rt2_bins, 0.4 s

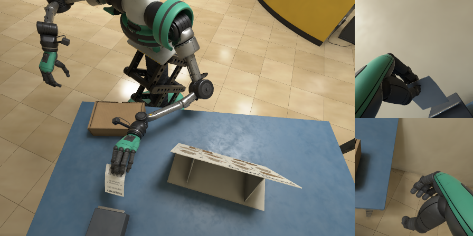R 494 -112 936, -11 11 -99, 96 26 -8, 50, tips 15 15 125, 21 79 125, 4 80 125, -12 80 122, -28 82 109. L 615 421 957, 82 39 -43, -38 -19 -90, 0, tips 15 -41 123, 21 -51 126, 5 -54 125, -12 -52 121, -28 -49 109. Base. Camera 640 689 1631, -42 -31 -85, -64 76 4

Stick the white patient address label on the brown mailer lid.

0 130 133 129 128 129 132 129 129 130 128 128 125 128 128 125 128 128 126 128 128 126 128 123 121 128 129 128 129 255 129 128 128 128 127 128 128 128 128 128 128 128 128 128 128 128 128 128
